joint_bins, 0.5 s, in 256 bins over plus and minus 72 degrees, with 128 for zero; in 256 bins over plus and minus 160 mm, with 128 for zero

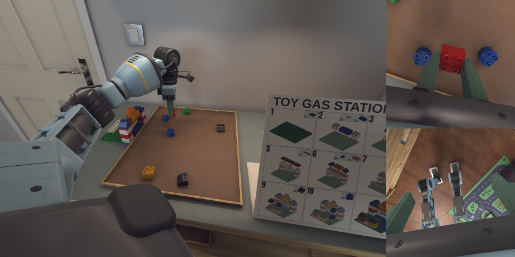R joints 139 39 -79 129 -64 98 -86, 340 -135 178, 0 0 -100, 0 -100 0, 110. L joints 97 70 -46 67 -107 108 -43, 490 631 79, -1 0 -100, -55 -83 0, 30. Torso joints 364. Base. Head 53 34. Camera 183 70 423, 50 66 -57, 80 -60 0

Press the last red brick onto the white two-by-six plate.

128 128 128 128 128 128 128 255 134 145 131 122 129 137 98 0 128 128 128 128 128 128
